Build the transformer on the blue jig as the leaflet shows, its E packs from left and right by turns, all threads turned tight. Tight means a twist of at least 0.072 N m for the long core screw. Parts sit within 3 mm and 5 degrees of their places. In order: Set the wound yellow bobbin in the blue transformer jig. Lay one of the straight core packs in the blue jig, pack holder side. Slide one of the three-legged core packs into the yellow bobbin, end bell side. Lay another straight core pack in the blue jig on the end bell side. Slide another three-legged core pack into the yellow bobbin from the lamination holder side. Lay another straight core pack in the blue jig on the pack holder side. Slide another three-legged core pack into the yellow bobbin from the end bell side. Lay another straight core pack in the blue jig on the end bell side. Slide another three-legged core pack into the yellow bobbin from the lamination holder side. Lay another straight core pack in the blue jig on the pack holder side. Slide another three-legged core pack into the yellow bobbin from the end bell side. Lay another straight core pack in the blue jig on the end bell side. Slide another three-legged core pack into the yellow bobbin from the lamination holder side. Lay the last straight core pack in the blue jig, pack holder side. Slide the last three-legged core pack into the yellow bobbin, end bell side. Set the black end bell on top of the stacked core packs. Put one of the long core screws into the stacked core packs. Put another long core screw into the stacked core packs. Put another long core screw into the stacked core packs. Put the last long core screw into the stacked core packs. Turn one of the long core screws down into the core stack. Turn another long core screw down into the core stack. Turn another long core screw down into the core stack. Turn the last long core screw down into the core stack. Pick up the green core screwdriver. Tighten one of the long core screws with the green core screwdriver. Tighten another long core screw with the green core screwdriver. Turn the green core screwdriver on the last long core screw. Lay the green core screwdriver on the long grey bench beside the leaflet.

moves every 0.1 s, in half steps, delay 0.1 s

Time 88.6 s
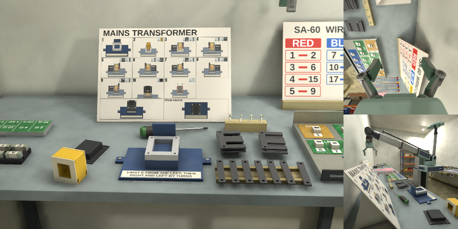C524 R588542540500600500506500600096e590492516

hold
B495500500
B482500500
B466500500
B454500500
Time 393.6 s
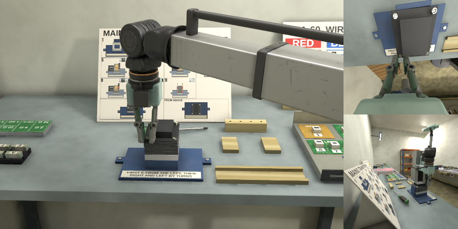C524 R484597444500600500598500479008e503541427

R489500506500642500500
R490500508500652500500
R492500511500656500500
R495500512500658500500
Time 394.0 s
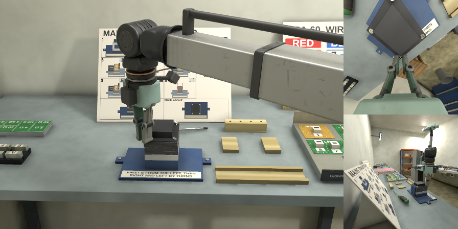C524 R483597445500600500551500414007e501541428

R497500511500642500510
R498500505500558500505
R499500498500462500500
R501500490501390502500
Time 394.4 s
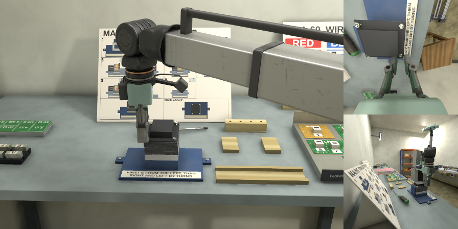C524 R482597446500600500508500400015e501541430

R505500488501358502500
R508500489500346500500
R509500491500344500500
R511500494500342500500
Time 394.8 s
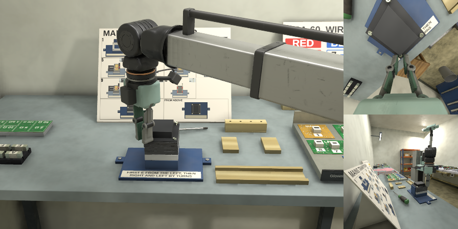C524 R483597444500600500579500439012e502541428

R511500496500360500487
R504500500500442500500
R496500500500538500500
R490500503500610500500
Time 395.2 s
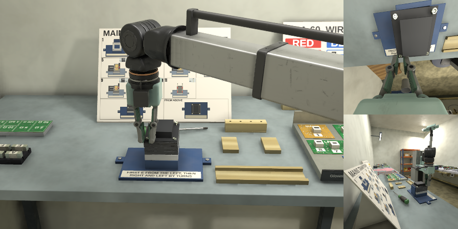C524 R484597444500600500598500479008e503541427

R489500506500642500500
R490500508500652500500
R491500509500656500500
R493500513500656500500
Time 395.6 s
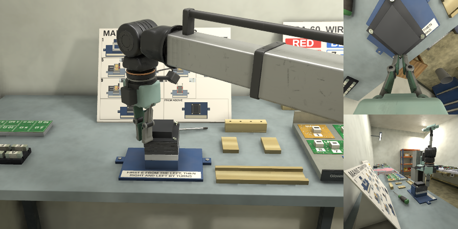C524 R483597445500600500560500420007e502541428

R495500512500648500500
R498500508500608500500
R498500505
R499500503503524501500
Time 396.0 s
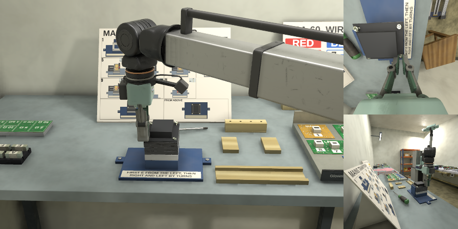C524 R482597446500600499486499401007e501541430

hold
hold
R498500501500500500500
R498500501500500500510
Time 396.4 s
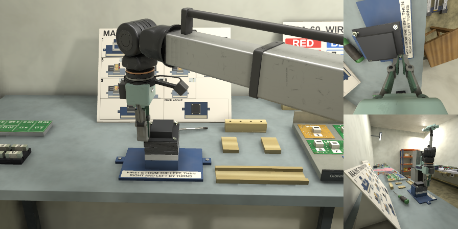C524 R482597446500600500483500401007e501541430

R498500501500500500505
hold
R500500500
hold
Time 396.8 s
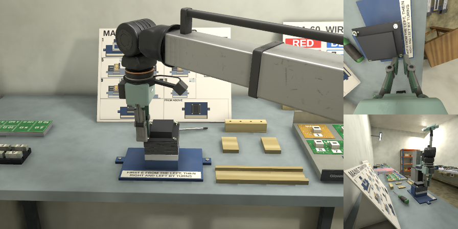C524 R482597447500600500483500401012e501541430

hold
R500496500
R500490500
R500480500
R500470500
R504466503500492500500
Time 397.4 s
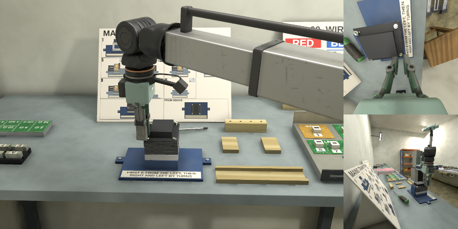C524 R482595447500600500483500401012e501539430

R507468508500480500500
R516478516500458500500
R524486528500432500500
R534492536500412500500
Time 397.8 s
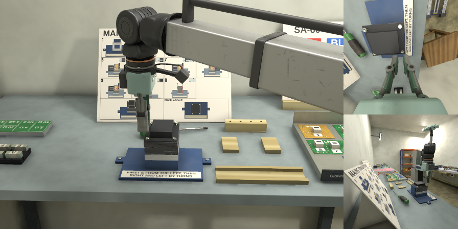C524 R483591448500600500493500400012e502536431

R539496542500398500500
R543498545500392500500
R543500545500390500500
R543500545500388500500
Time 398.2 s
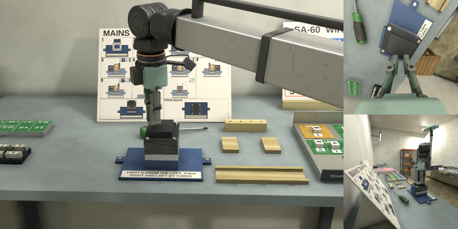C524 R490590455500600500552500414012e509535438

R541500546500388500500
R541500546500388500500
R541502546500392500500
R537506539500404500500
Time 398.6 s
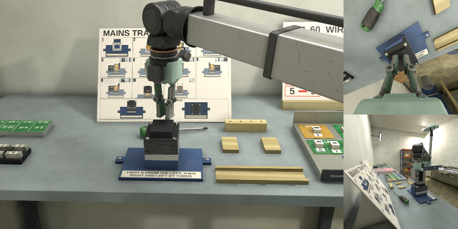C524 R497590463500600500592500462012e515535445

R528510530502424499500
R518518520502450499500
R508530510
R505536504
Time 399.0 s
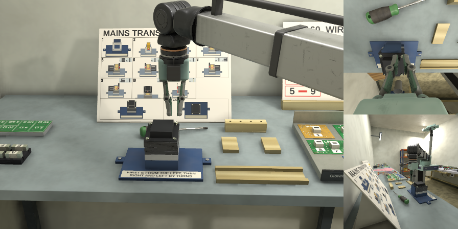C524 R501591467500600500600500500012e518536448

R503532501
R502522499
hold
hold
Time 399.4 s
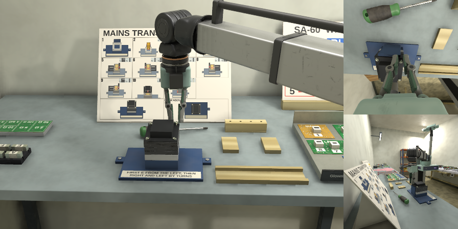C524 R502597468500600500600500504012e518541448

hold
hold
R503500501500548500487
R506500499500598500500
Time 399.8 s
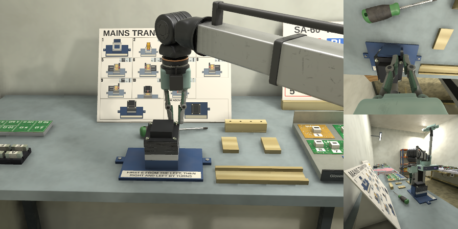C524 R502597468500600500600500499012e518541448

R511500496500636500500
R511500494500650500500
R509500491500656500500
R508500489500658500500
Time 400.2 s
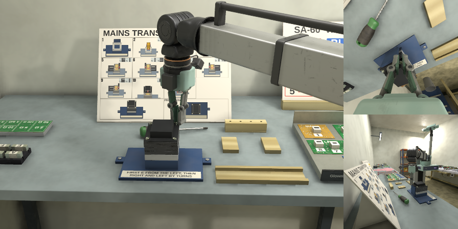C524 R503597467500600500576500435007e519541448

R505500488500658500500
R501500490500640500510
R500500496500558500505
R497500504500462500500
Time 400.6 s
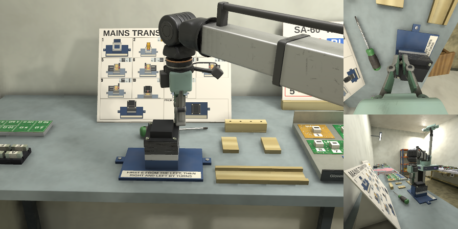C524 R504597465501600500503500400008e520541446

R498500508500390500500
R497500511498358501500
R494500510498348501500
R491500509500344500500
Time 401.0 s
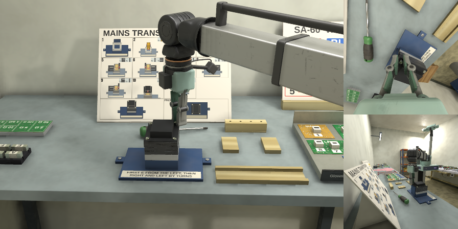C524 R504597467500600500564500423012e520541447

R488500507500342500500
R489500504500358500487
R495500503500442500500
R504500500500538500500
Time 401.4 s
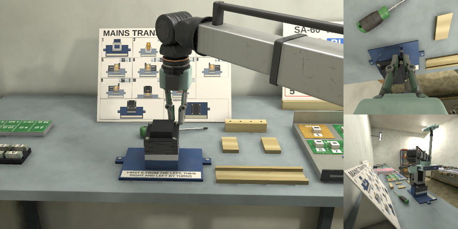C524 R502597467500600500599500485011e518541448

R508500498500610500500
R511500494500642500500
R510500492500654500500
R508500489500656500500
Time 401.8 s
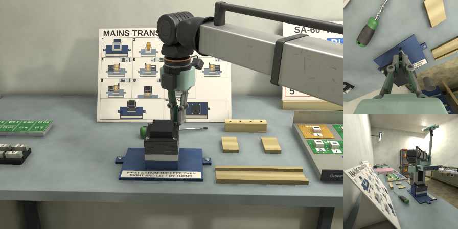C524 R503597467500600500576500435007e519541448

R505500488500658500500
R503500489500640500510
R500500496500558500504
R499500503500462500500
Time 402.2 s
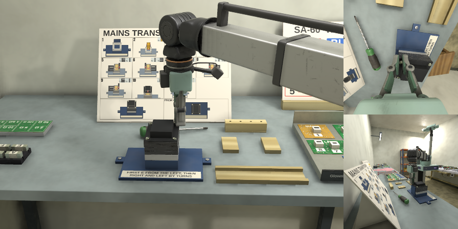C524 R504597465500600500501500400018e520541446

R498500508500390500500
R495500512500358500500
R492500511500348500500
R491500509500344500500
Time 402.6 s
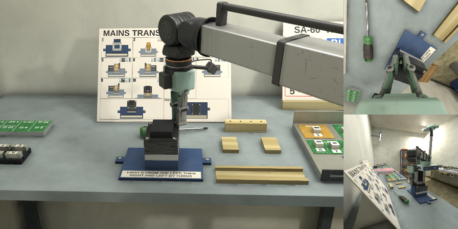C524 R504597466500600500555500417012e520541447

R490500508500342500500
R489500506500358500488
R495500503500442500500
R502500499500538500500
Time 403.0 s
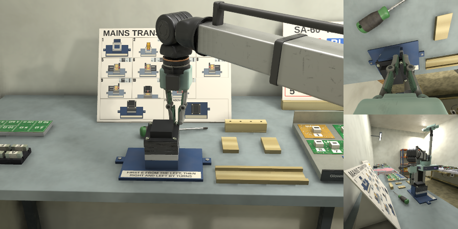C524 R502597468500600500599500485008e518541448

R507500496500610500500
R511500494500642500500
R509500491500654500500
R508500489500656500500
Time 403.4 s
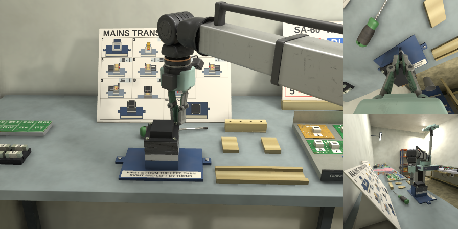C524 R504597467500600500568500427007e520541448

R505500488500658500500
R502500487500648500500
R500500491500608500500
R500500496500560500500
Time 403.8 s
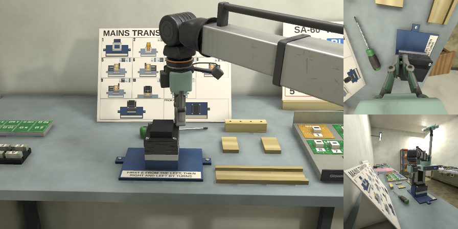C524 R504597465500600500493500400007e520541446

hold
hold
hold
hold
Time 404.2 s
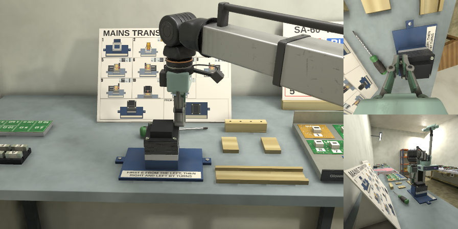C524 R504597465500600500483500401007e520541446

R498500505500450500510
R499500510500400500505
R497500511500362500500
R495498512500350500500
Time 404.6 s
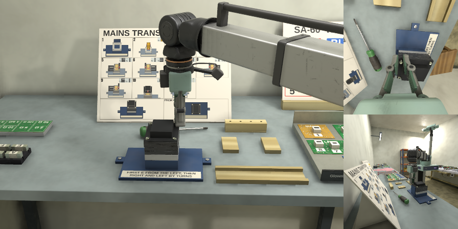C524 R504597466500600500525500403012e520541447

R494498510500346500500
R491500509500344500500
R489500506500342500500
R489500504500358500487
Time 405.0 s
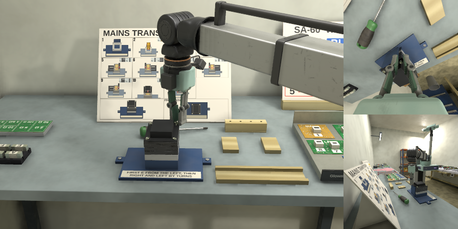C524 R503597467500600500586500448012e519541448

R495500503500442500500
R503500501500538500500
R508500498500610500500
R511500494500642500500
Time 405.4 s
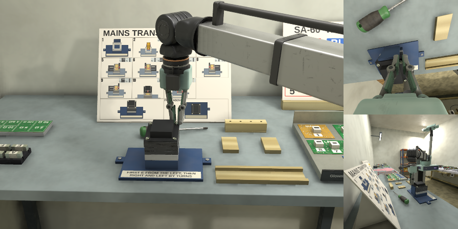C524 R503597467500600500593500462007e519541448

R510500492500654500500
R508500489500656500500
R505500488500658500500
R503500489500640500510
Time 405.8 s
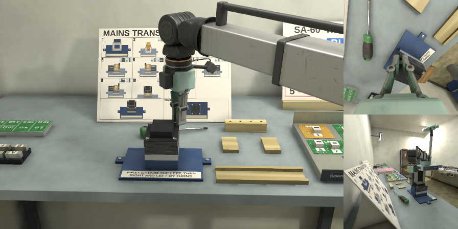C524 R504597466500600500530500405007e520541447

R500500496500558500505
R499500503500462500500
R498500508500390500500
R495500512500358500500
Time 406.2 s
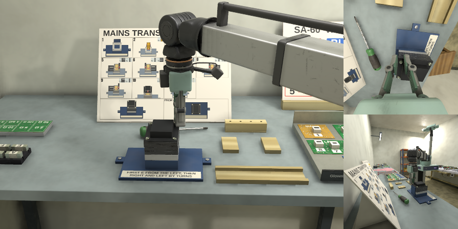C524 R504597466500600500526500404012e520541446

R492500511500348500500
R491500509500344500500
R489500506500342500500
R489500506500358500487
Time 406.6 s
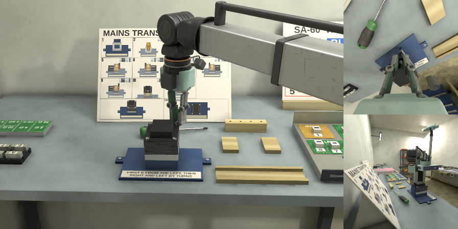C524 R503597467500600500591500458012e519541448

R495500503500442500500
R504500500500538500500
R509500495500610500500
R511500494500642500500
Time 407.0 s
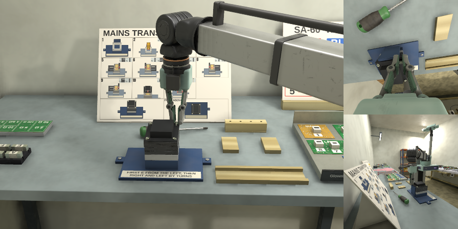C524 R503597467500600500593500462007e519541448

R509500491500654500500
R508500489500656500500
R505500488500658500500
R500500488500640500510
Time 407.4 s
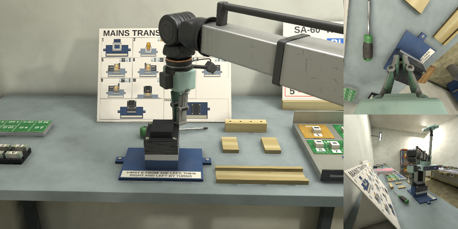C524 R504597466500600500541500409007e520541447

R500500496500558500505
R497500504500462500500
R496500509500390500500
R495500512500358500500
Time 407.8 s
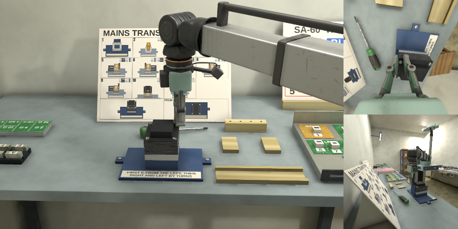C524 R504597466500600500526500404012e520541446

R494500510500348500500
R491500509500344500500
R490500508500342500500
R489500506500358500487
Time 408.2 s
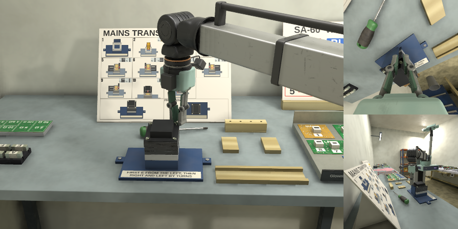C524 R503597467500600500591500458012e519541448

R495500503500442500500
R504500498500538500500
R509500495500610500500
R510500492500642500500
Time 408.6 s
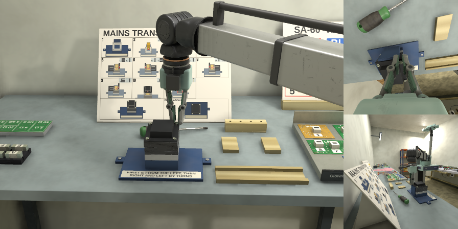C524 R503597468500600500596500471008e519541448

R509500491500654500500
R508500489500656500500
R505500488500658500500
R500500488500648500500
